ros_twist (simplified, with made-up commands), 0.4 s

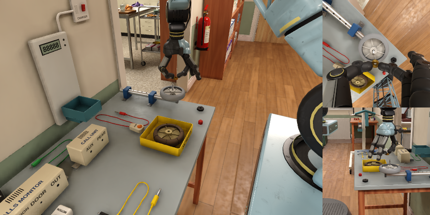R 573 -456 163, -1 0 -100, -71 -70 1, 12, tips 0 -21 158, 30 95 176, 0 14 161, -30 100 175. Camera 194 363 563, 42 -74 -53, -88 -48 -2

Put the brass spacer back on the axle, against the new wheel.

twist: {linear: {x: 0.028, y: -0.007, z: -0.047}, angular: {x: 0.00, y: 0.00, z: 0.00}}
gripper: {position: 0.000}
thumb: {thumb_x: 0.000, thumb_y: 0.000, thumb_z: 0.000}
index: {index_x: 0.000, index_y: 0.000, index_z: 0.000}
middle: {middle_x: 0.000, middle_y: 0.000, middle_z: 0.000}
ring: {ring_x: 0.000, ring_y: 0.000, ring_z: 0.000}
